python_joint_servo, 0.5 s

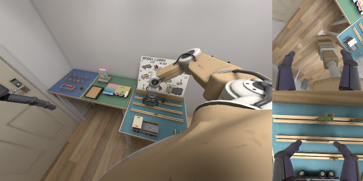R joints 76 46 -122 87 -47 -16 -89, 365 -404 905, 9 -10 -99, -77 -64 0, 91, tips 0 -54 146, 0 54 147. L joints 131 16 -106 94 -84 39 -105, 376 161 1306, 0 0 -100, 0 -100 0, 126, tips 0 75 146, 0 -74 147. Torso joints 701. Base. Head -36 48. Camera 80 -48 1568, 54 -39 -75, -59 -81 0
right.servo_j([1.329, 0.806, -2.134, 1.525, -0.823, -0.278, -1.550])
right.gripper.move(0.091)
right.move_thumb(0.000, -0.054, 0.146)
right.move_index(0.000, 0.054, 0.147)
left.servo_j([2.287, 0.271, -1.854, 1.642, -1.459, 0.677, -1.832])
left.gripper.move(0.126)
left.move_thumb(0.000, 0.075, 0.146)
left.move_index(0.000, -0.074, 0.147)
torso.move(0.701)
base.move(0.000, 0.000, 0.000)
head.move(-0.627, 0.838)

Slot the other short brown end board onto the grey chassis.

right.servo_j([1.263, 0.766, -2.138, 1.439, -0.763, -0.268, -1.579])
right.gripper.move(0.092)
right.move_index(0.000, 0.055, 0.147)
head.move(-0.626, 0.838)
